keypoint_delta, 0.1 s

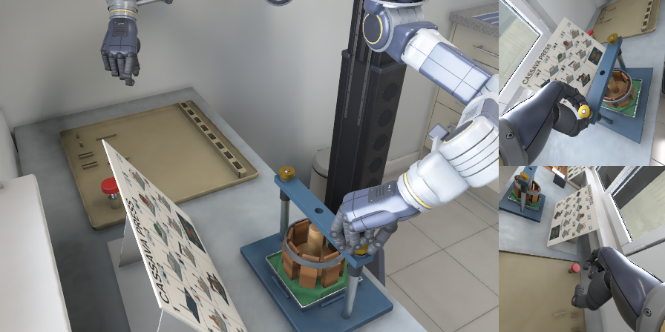R -273 452 959, 0 100 0, 2 0 -100, 20, tips 16 23 106, 17 71 108, 6 43 74, -10 41 66, -21 39 60. L 173 517 498, 0 100 0, 97 0 -25, 18, tips 12 -29 124, 23 -64 126, 5 -61 125, -10 -43 56, -22 -42 51. Base. Camera 725, 0 59 81, 100 1 0

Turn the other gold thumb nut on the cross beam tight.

R500500501501499504501499495t500500500i500500500m500500500r500500500l499500500 L500500501488499504517500498t504468487i497520493m501515492r500500500l501501500 B500500500
